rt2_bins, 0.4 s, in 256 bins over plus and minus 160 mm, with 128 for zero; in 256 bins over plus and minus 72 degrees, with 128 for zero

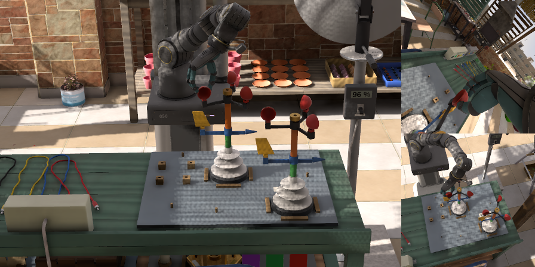R 549 114 1169, 0 2 -100, 26 -97 -2, 22, tips 13 21 104, 18 58 105, 3 53 105. Base. Camera 2282 190 1891, -89 -4 -45, -3 100 -3

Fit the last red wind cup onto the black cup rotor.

0 123 127 129 128 128 120 232 127 124 130 128 130 129 128 129 129 128 128 128
